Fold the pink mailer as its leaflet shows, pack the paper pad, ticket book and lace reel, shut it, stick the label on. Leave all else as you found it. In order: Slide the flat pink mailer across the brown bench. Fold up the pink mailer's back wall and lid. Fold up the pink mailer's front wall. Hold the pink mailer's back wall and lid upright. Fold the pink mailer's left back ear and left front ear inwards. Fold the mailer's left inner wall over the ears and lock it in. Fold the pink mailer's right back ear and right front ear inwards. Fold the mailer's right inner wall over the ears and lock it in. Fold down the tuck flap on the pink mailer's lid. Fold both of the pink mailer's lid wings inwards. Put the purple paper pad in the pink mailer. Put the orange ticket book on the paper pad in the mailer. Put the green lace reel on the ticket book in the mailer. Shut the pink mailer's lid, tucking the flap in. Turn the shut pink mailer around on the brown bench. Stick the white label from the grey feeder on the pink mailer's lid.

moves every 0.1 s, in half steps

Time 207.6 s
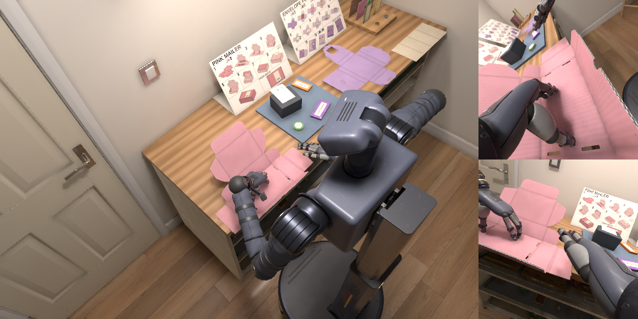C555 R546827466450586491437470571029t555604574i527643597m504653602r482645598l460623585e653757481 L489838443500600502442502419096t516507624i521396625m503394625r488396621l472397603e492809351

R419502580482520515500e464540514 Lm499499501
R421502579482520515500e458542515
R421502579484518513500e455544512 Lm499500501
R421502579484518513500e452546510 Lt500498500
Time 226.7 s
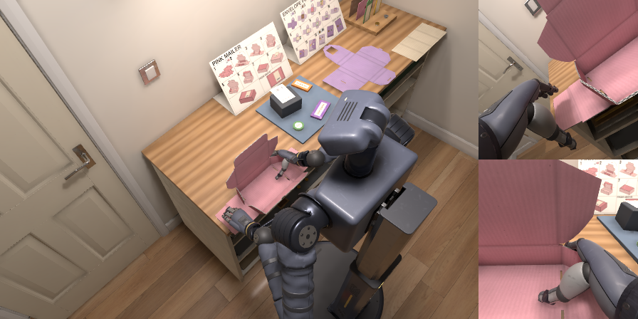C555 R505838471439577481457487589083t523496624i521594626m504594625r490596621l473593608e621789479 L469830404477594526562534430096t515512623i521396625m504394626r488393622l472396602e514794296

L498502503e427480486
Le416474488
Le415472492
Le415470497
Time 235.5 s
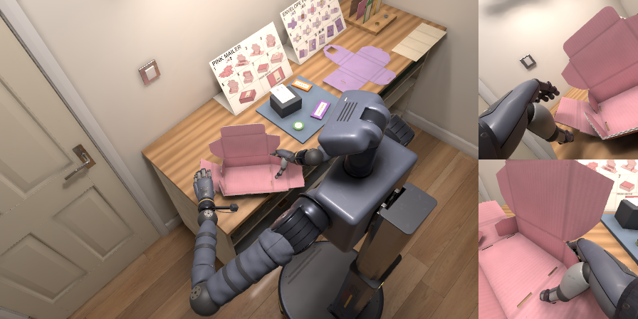C555 R505838471442579480458491590082t521498624i521596625m505594625r492595620l474592608e619788481 L440810439493579561511562422080t515501625i521406625m504406625r488405622l472404607e450766315

L507478522482530502500
L511482522483530503500
L518488523482532505500
L526492523483534507500
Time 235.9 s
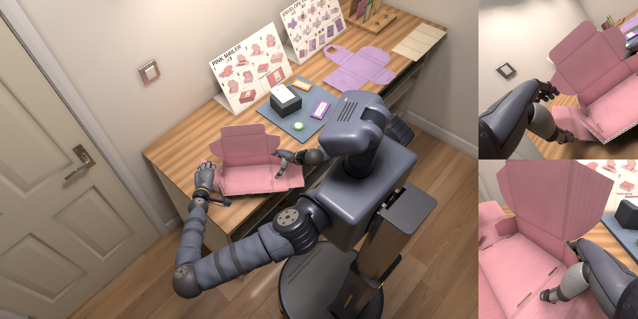C555 R505838471442579480458491590082t520498624i521596625m505594625r492595620l474592608e619788481 L444806443503586551490551415080t515501625i521406625m504406625r488405622l472404607e440750323

L527494524483534507500
L530498523483534507500
L527498524483534507500
L530498523483534507500
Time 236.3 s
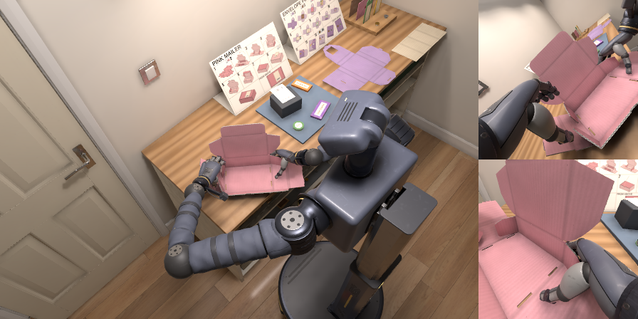C555 R505838471442579480458491590082t521498624i521596625m505594625r492595620l474592608e619788481 L450806447509592539465539415080t515501625i521406625m504406625r488405622l472404607e435741334

L532496525483532507500e490478556
L532496525483532507500
L530498523481534506500
L532498525483534507500
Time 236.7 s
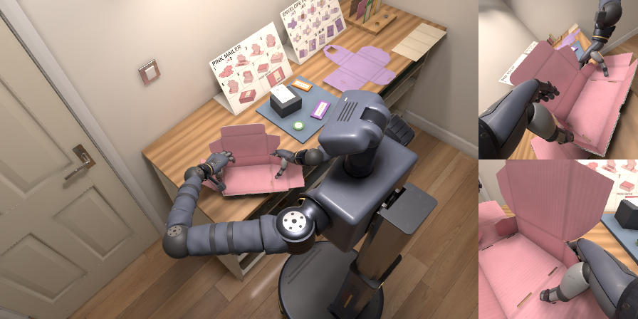C555 R505838471442579480458491590082t520498624i521596625m505594625r492595620l474592608e619788481 L458805451512596523443526422080t515501625i521406625m504406625r488405622l472404607e434737347

L532498525483534507500
L532502525483534507500
L528512527484534509500
L522526528488534511500
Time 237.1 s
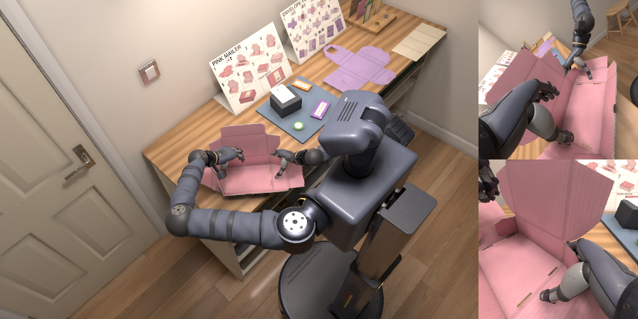C555 R505838471442579480458491590082t521498624i521596625m505594625r492595620l474592608e619788481 L465806455509599509423513437080t515501625i521406625m504406625r488405622l472404607e435735362

L515538528489534512500
L512548528492536511500
R502524497496498499500 L511562527493534510500
R499516494503498507500e505504493 L508578523493528510500
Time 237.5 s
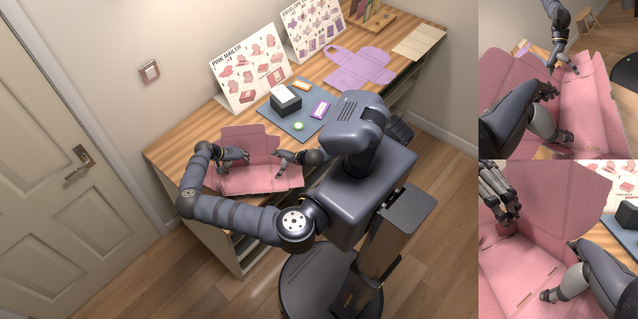C555 R505837471441578481458489590082t521498624i521596625m505594625r491595620l473592608e620789480 L467817460503600502409503458080t515501625i521406625m504406625r488405622l472404607e439739378

R496508495509496511500e505508489 L506594516496520509500
R493500495512496514500 L501606508499510504500
R493500495512498511500 L500590500
R495504497507500507500 L500552497
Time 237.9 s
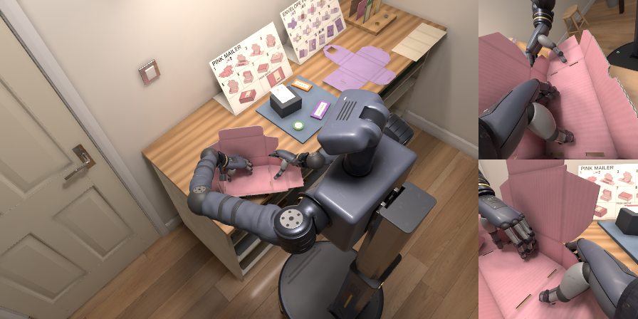C555 R503836471435574485457480588083t521497624i521596625m504594625r487589622l473592608e621790478 L468837461500600500407500464080t515501625i521406625m504406625r488405622l472404607e445751386

R498510499 L498524499l500501500
R500514500 L499518502
R500516500 L499518502
Ll499498499
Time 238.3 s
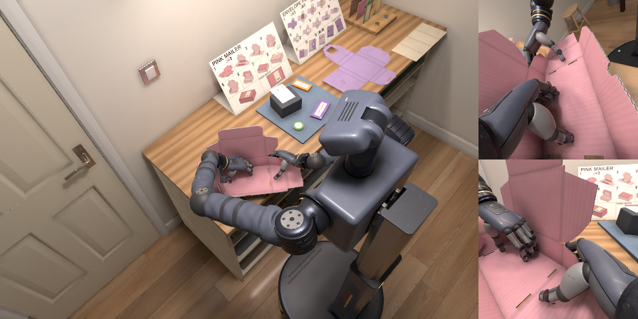C555 R503836471434573485457480588083t522497624i521596625m504594625r487589622l473592608e621790478 L468838461500600501407501464080t515502624i521406625m504407624r488405622l473406607e446753387

Lt500499500m500498501l499497499
Lt500498500l498496499
Lm499497501
R502514501 L500516497497496500500l498500500
R505514503 L503516495497492500500t500498500m499497502l498501500
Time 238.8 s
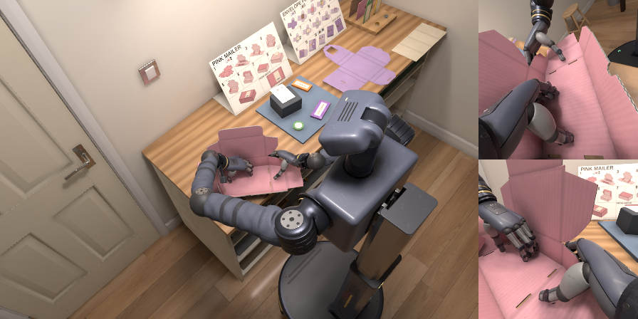C555 R503837471434573485457480588083t523498624i521596625m504594625r487589622l473592608e621790478 L468838461500600501407501464080t514502624i521406625m504407624r488405622l473404606e446753387

R511514508 L511516491497488500500l498502501
R518512513 L519516484497482500500t502497500m499496502
R523510519 L525516478497478500500l499502501
R527510521t489500500i500499500 L530518475497476500500m501494501l500499500
